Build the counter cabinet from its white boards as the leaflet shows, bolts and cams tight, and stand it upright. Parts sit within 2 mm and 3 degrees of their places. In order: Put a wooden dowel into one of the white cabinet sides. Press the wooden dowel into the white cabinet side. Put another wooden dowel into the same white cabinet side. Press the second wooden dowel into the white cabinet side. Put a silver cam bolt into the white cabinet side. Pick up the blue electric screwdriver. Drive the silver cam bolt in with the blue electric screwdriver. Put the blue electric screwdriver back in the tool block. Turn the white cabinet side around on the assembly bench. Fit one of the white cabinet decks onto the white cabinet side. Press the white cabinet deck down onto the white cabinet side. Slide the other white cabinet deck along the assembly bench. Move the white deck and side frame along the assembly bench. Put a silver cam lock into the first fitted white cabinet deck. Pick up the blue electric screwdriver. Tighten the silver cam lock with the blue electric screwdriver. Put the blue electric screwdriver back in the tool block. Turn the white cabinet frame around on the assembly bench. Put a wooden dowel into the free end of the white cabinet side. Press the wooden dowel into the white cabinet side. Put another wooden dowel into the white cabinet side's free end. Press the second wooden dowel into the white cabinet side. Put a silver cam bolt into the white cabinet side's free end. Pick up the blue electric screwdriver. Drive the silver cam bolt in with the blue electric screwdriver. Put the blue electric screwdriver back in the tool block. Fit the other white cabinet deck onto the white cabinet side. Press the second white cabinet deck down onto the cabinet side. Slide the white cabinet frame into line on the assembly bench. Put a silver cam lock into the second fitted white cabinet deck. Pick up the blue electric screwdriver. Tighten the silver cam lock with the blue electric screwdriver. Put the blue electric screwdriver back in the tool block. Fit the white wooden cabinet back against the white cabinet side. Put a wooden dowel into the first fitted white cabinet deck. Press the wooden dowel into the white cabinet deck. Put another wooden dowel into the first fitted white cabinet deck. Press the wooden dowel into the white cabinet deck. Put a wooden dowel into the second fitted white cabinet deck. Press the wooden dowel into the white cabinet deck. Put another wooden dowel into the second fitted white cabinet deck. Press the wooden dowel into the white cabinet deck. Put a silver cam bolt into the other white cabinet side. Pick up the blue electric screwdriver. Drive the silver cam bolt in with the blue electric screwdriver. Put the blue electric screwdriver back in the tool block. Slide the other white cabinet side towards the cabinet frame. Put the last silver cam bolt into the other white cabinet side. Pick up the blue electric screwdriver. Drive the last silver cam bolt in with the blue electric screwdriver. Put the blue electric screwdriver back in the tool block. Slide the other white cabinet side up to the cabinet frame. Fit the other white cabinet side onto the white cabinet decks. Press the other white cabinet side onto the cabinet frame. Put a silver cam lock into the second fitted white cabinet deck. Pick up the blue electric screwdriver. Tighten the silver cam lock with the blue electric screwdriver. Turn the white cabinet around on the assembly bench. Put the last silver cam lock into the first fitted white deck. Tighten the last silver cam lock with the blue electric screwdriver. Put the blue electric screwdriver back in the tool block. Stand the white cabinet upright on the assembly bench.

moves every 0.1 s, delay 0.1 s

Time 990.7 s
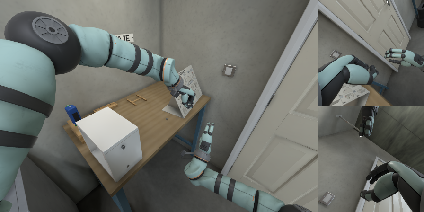C534 R576599349562497579506401491026t512520605i520558606m505558605e593604261 L549575357502600500403502475000t529446586i518465553m504466554e467505316 E519530

E575494
hold
hold
hold
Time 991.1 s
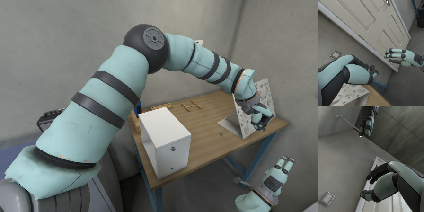C532 R609600319583497555503401489026t512520605i520558606m505558605e597605230 L585575336502600499400502507000t529446586i518465553m504466554e495506322 E538529

hold
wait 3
Li500501502
Lt499508507i499505516m500501507
Lt495527518i500494541m500496528
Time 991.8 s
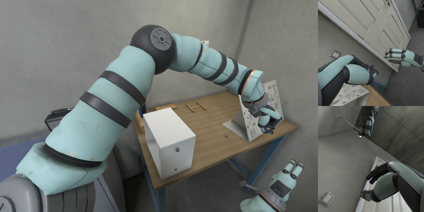C532 R610600318584497554503401489026t512520605i520558606m505558605e597605229 L586576335502600499400502508000t529446586i517466554m504466554e496506322 E538529

Lt493549519i501465550m500474546
Lt488553511i504443537m499446543
Lt487542502i500451514m499448526
Lt489524497i499473499m499465507
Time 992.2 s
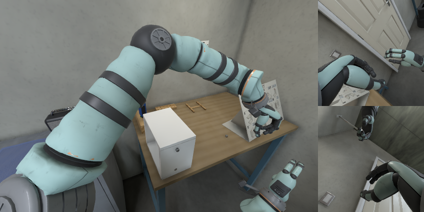C532 R610600318584497554503401489026t512520605i520558606m505558605e597605229 L586576335502600499400502508049t521494606i519429608m504435604e496506322 E538529

Lt494511497i498490497m500485499
hold
Li500497499
L498498500499499498500t499492501i500508501m500506500
